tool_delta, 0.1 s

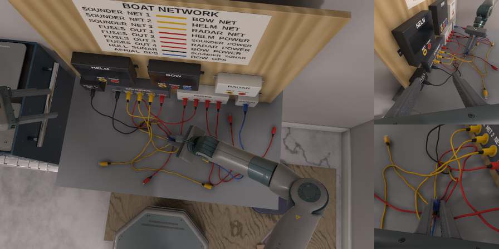R -56 1237 202, -52 82 24, 42 0 91, 16. L -460 1004 289, 76 59 29, 35 0 -94, 77. Base. Camera 1271, 0 98 21, 100 0 0

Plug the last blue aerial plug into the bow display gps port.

R505499493500500500484 L500500500 B500500500
